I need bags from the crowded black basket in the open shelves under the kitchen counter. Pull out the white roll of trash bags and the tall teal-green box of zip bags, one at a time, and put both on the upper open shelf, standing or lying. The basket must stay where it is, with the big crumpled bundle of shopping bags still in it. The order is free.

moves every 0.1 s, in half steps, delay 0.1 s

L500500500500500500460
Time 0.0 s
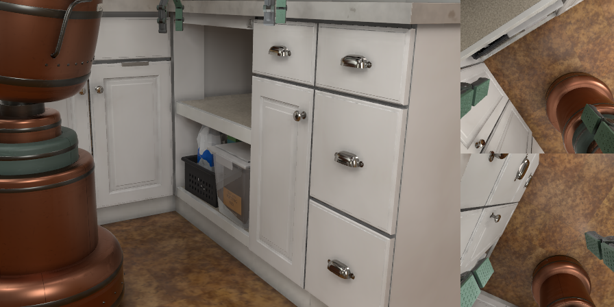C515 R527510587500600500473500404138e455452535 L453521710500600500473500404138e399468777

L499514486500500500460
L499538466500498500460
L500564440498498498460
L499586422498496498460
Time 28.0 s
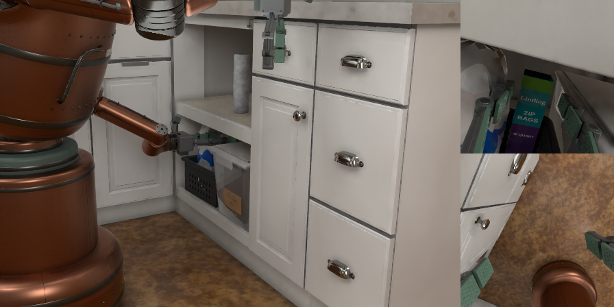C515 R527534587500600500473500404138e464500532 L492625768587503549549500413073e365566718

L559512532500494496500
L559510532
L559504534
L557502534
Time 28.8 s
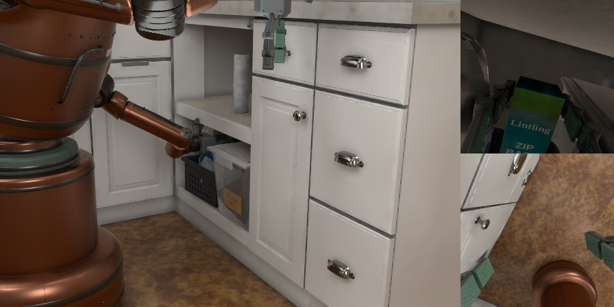C515 R527534587500600500473500404138e464500532 L510628779585501552552500415073e387571722

hold
hold
L500498500500500500482
hold
hold
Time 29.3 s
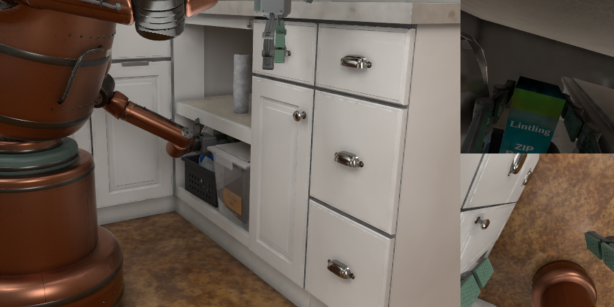C515 R527534587500600500473500404138e464500532 L510627779585501552552500415069e387571722

hold
hold
hold
L498498500
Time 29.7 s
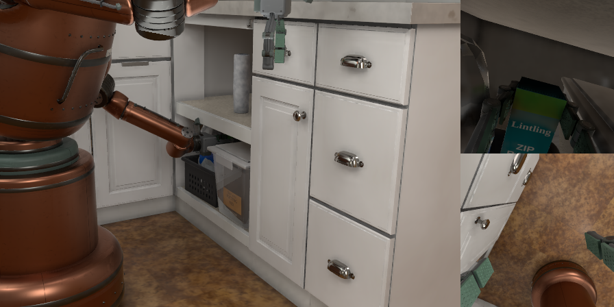C515 R527534587500600500473500404138e464500532 L510627779585501552552500415061e387571722

L489488493505500494500
L475476484509500487500
L458474474512500481500
L445482467514500477500
L433494461516500475500
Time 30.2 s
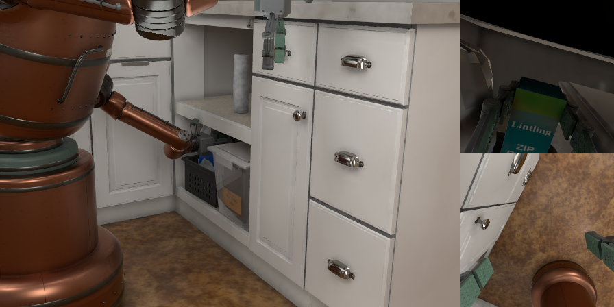C515 R527534587499600500473500404138e464500532 L506624776585493552552500415060e384571720

L428500459517500473500
L428498455517500473500
L428496457516500475500
L428492457516500475500
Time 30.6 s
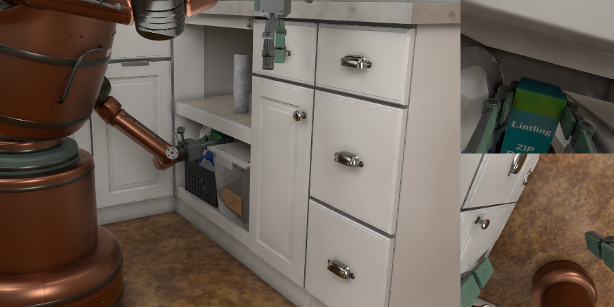C515 R527534587500600500473500404138e464500532 L494624769583475550552501415060e384572716

L428492457516500475500
L430488459514500475500e510512477
L432486457514500475500e512512477
L433480461514500477500e506508480
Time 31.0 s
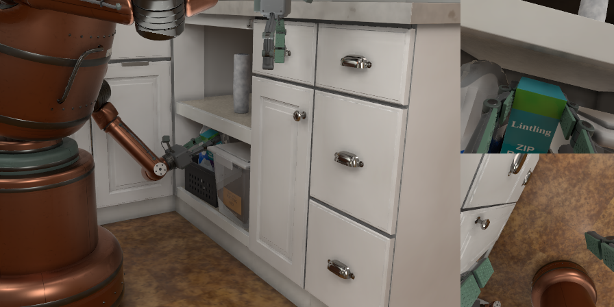C515 R527534587500600500473500404138e464500532 L483623762579462548552501415060e384574713

L435474462514500477500e500506480
L441462466512500479500
L445454467510500483500
L450444473507500487500
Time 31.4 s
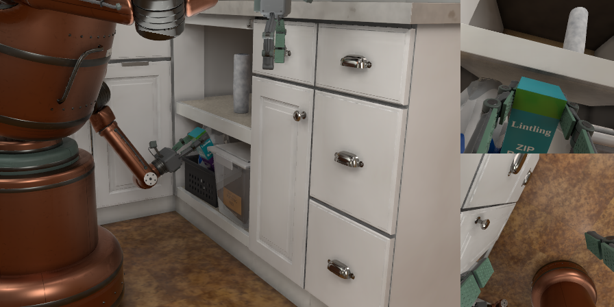C515 R527534587500600500473500404138e464500532 L471618755573447544552501415060e382575709

L454438476505502490500
L456434480505502492500
L456432478502502496500
L454430477500502500500
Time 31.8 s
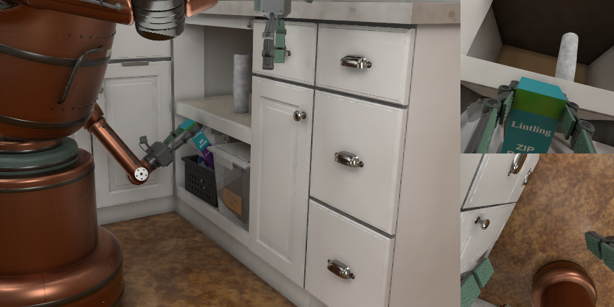C515 R527534587499600500473500404138e464500532 L463608751570443542552501415060e368570710

L450428477498504504500
L438428472493504511500e379428502
L429430467486504519500e364408497
L425438465483504527500
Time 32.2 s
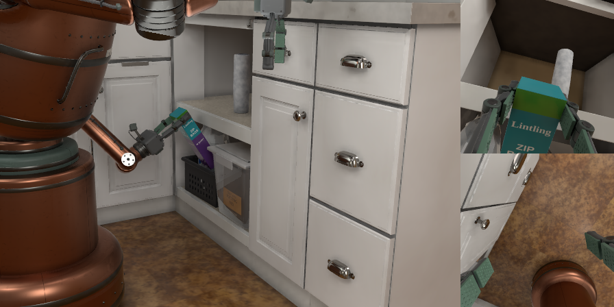C515 R527534587499600500473500404138e464500532 L454596746573448543551500414060e347559709

L429446467483504527500
L452464477488504519500
L475482488
hold
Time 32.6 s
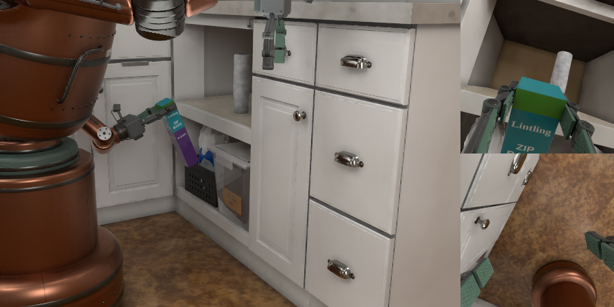C515 R527534587499600500473500404138e464500532 L443588741581464546549499413060e331544707

hold
hold
R498498500
R498488500e497498506 L500490500e498494500
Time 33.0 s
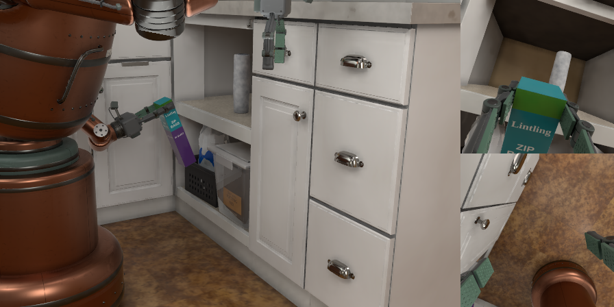C515 R527534587500600500473500404138e464500532 L443588741581464546549499413060e331545707

R498472500500500498500e493486513 L500476500500500498500e496484502
R498452500e486470523 L500456500e492470501
R498436502498500498500e483452529 L498442500e486458503
R498430500e483446531 L498434500e482452502
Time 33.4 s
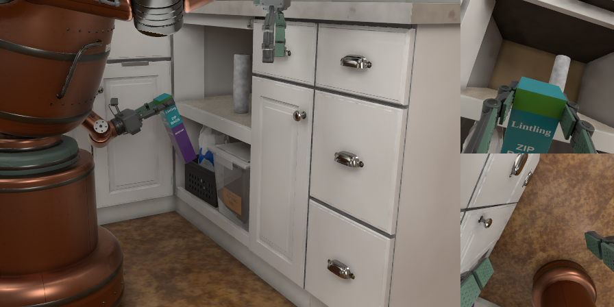C515 R527527587500600500473500404138e462496535 L443582741581463546549498413060e330540707

R498438500e483448529 L500438500e484456502
R500444500e484450525 L500442500500500498500e486458501
R500450500e484452523 L500448500e490462501
R500454500e484452521 L500452500e492464501
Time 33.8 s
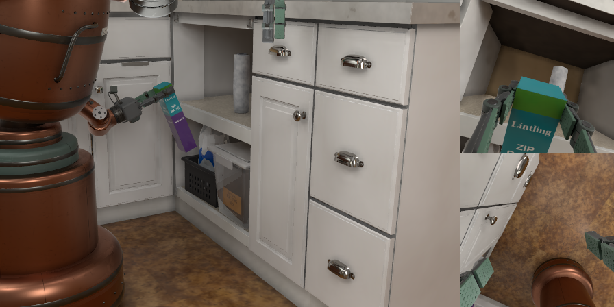C515 R527518588500600500473500404138e460489539 L443573741581463546549498413060e327534707

R500458500e484454521 L500454500e492462503
R500460500500500500500e484454523 L500454500e490460503
R500466498e482456522 L498462500e494462503
Re486470517 L498476500500500502500e498472502
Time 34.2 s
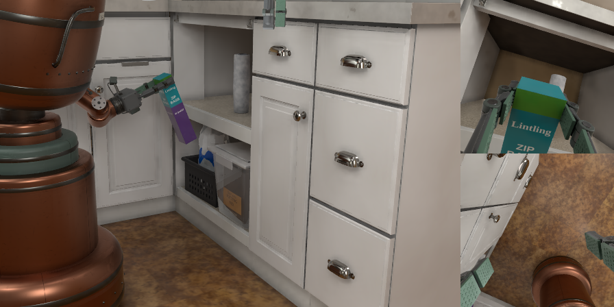C515 R527510588500600500473500404138e457478544 L443564741581463546549498413060e325527708

R500496498500500500500
hold
hold
hold
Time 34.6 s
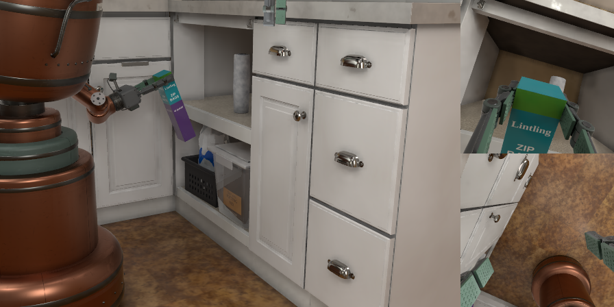C515 R527510587500600500473500404138e455477545 L443563741581464546549499413060e325525708

hold
hold
R500498500 L515488473500506498500
L529480447498512500500
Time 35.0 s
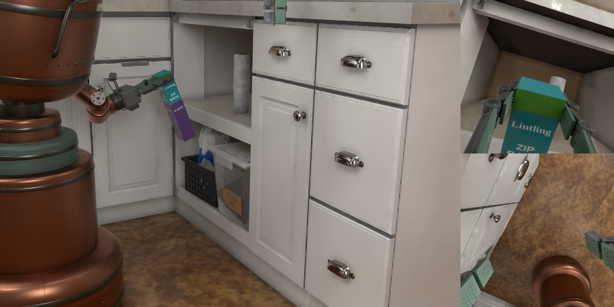C515 R527510587500600500473500404138e456477545 L443563741581464546549498413060e325525708

L548468416496520500500
L560462401492526501500
L570458396490530503500
L576456397489532505500e507502515
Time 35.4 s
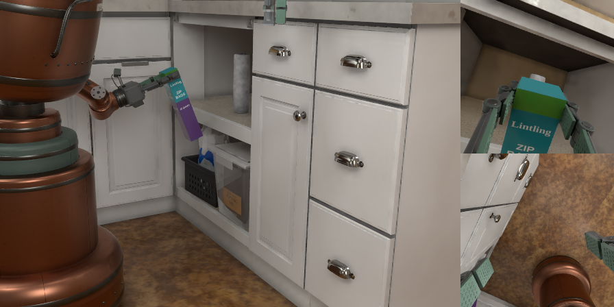C515 R527510587500600500473500404138e456477545 L453558725587466536537495407060e325525707

L582454399487532507500e512506519
L586452404487534507500
L591450408485536509500
L595448415485540509500
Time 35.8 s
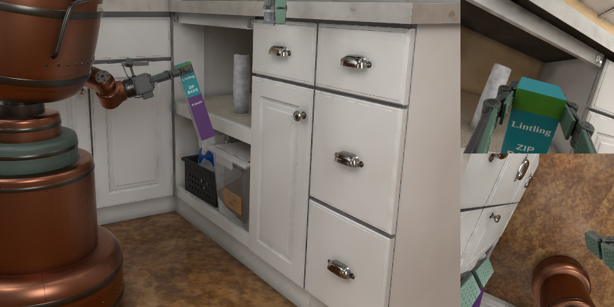C515 R527510587500600500473500404138e456477545 L467550709594472522519488403060e328526710

L596448425485542509500
L594448437485544509500
L593450449487544509500
L592450461491544509500e560526542
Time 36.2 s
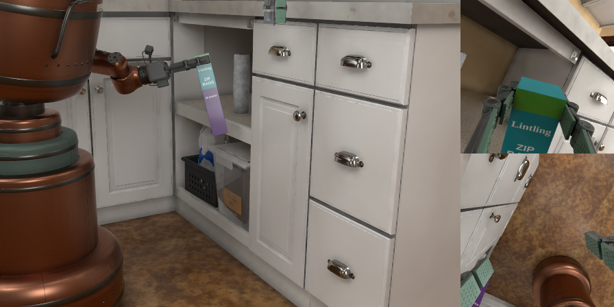C515 R527509587500600500473500404138e456477545 L482543698597478503499480402060e333529713

L591448477495544512500
L591446497499542512500
L584450530509532513500
L576458562519516512500
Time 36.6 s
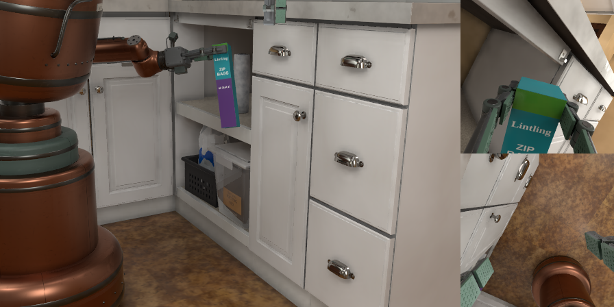C515 R527509587500600500473500404138e456477545 L497534695596484479475477406060e343534719

L568474583525496510500
L568490591527480511500
L570502587523470508500
L573510581519468508500
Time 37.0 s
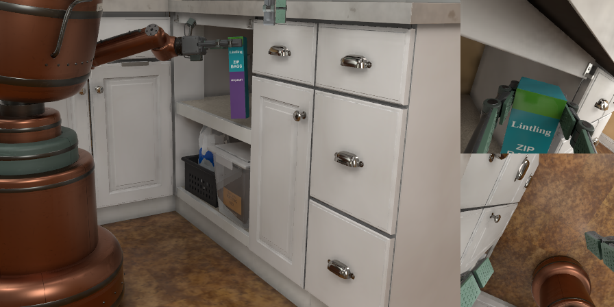C515 R527510587500600500473500404138e456477545 L511530710598495480479491403060e359547708

L572510569514468505500
L569510559512470505500
L560510548510474505500
L551512537508480503500
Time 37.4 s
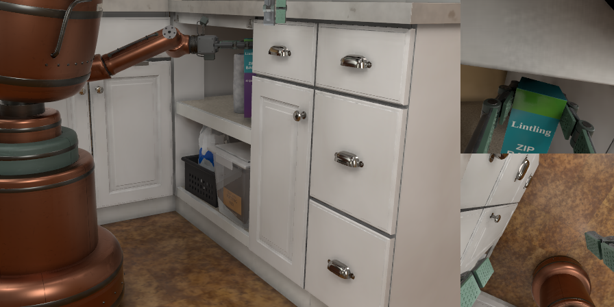C515 R527510587500600500473500404138e456477545 L523532721600500496496498400060e376554694

L536518524504486502500
L521522514
L510518505
L502508502
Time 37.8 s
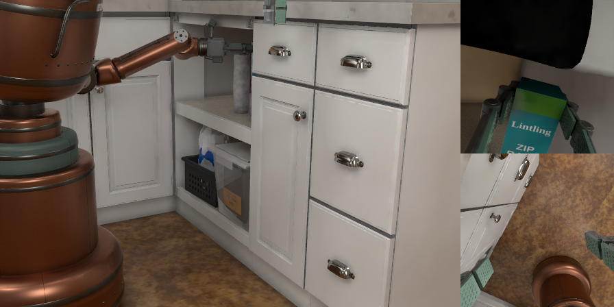C515 R527510587500600500473500404138e456477545 L528535725600501502502500400060e381555689

Le505502488
hold
hold
hold
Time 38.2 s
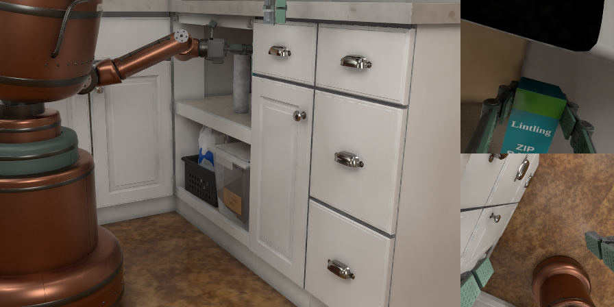C515 R527510587500600500473500404138e456477545 L528535725600501502502500400060e382555688

hold
L500502498500498500523
hold
hold
L498500500502500500500
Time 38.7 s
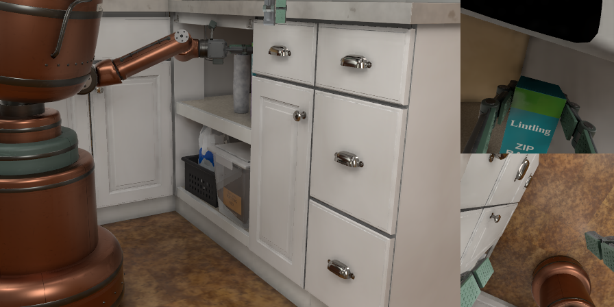C515 R527510587500600500473500404138e456477545 L528536725600501503503500400071e382555687

hold
hold
L486498501
L462498500
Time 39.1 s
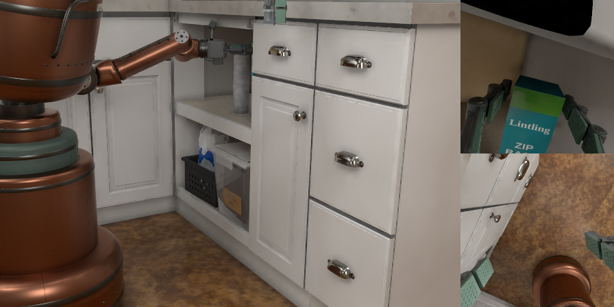C515 R527509587500600500473500404138e456477545 L528536725600501503503500400084e382555687

L432498501500502500500
L409498501500504500500
L397498504500506500500
L393498506500508500500
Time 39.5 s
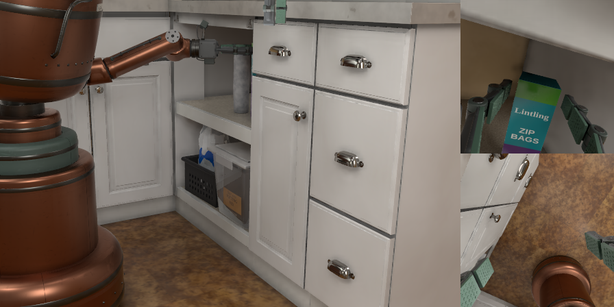C515 R527510587500600500473500404138e456477545 L518536725600501502502501400084e372554689

L399498508500510500500
L411500508498510500500
L435500506498508500500
L464500503
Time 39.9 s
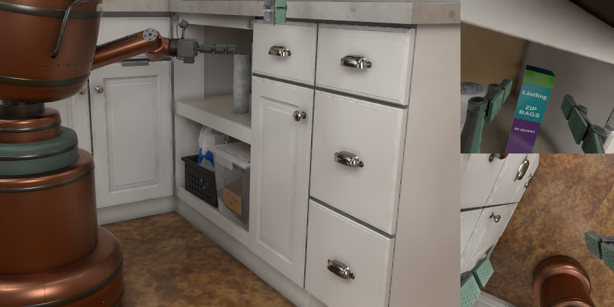C515 R527509587500600500473500404138e456477545 L499536726600501497497500400084e347543701

hold
hold
hold
hold
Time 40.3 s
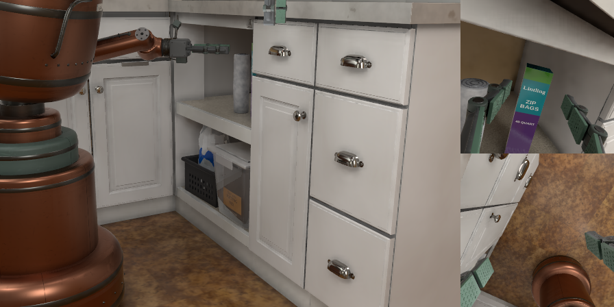C515 R527509587500600500473500404138e456477545 L496536726600501496496500400084e345541703

hold
hold
hold
hold
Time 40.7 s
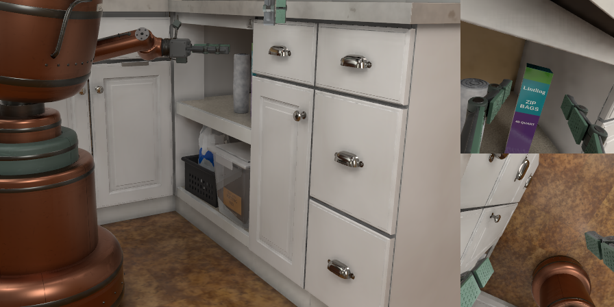C515 R527509587500600500473500404138e456477545 L496536726600501496496500400084e345541703

hold
hold
hold
hold
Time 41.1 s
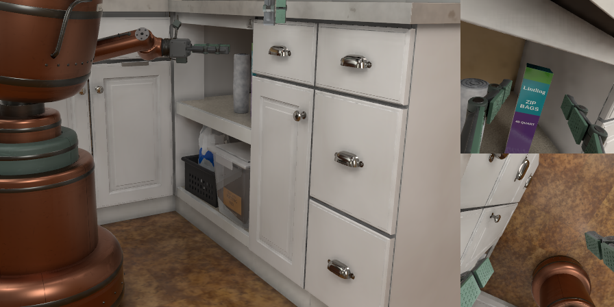C515 R527509587500600500473500404138e456477545 L496536726600501496496500400084e345541703

done
